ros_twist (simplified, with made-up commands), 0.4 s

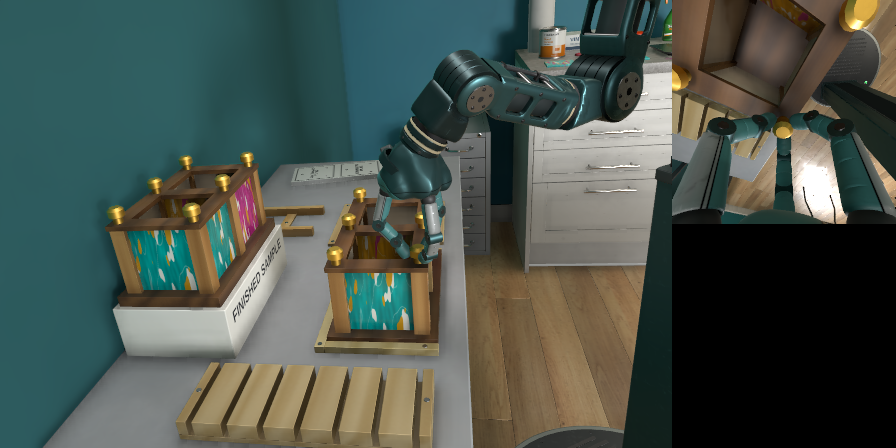R 74 394 156, 0 -1 -100, -57 -82 1, 18, tips 0 -19 150, 14 8 150, -15 9 150. Base. Camera -560 735 525, 86 -30 -40, -37 -92 -11

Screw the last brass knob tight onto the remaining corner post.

twist: {linear: {x: 0.001, y: 0.000, z: 0.001}, angular: {x: 0.01, y: -0.01, z: -1.44}}
gripper: {position: 0.019}
thumb: {thumb_x: 0.000, thumb_y: -0.048, thumb_z: 0.025}
index: {index_x: 0.060, index_y: 0.033, index_z: 0.038}
middle: {middle_x: -0.062, middle_y: 0.034, middle_z: 0.040}
cmd_vel: {linear: {x: 0.000, y: 0.000}, angular: {z: 0.000}}
